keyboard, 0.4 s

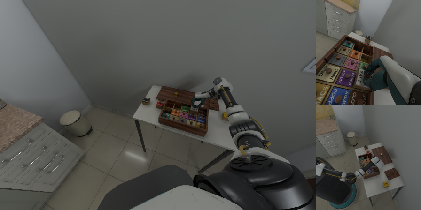R 279 586 526, -16 98 -14, -85 -6 52, 9, tips 16 34 124, 24 57 125, 7 58 125, -10 43 56, -22 42 51. Base. Camera 699, 0 74 68, 100 0 0

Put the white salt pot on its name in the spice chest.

> a1 f9 w2 x9
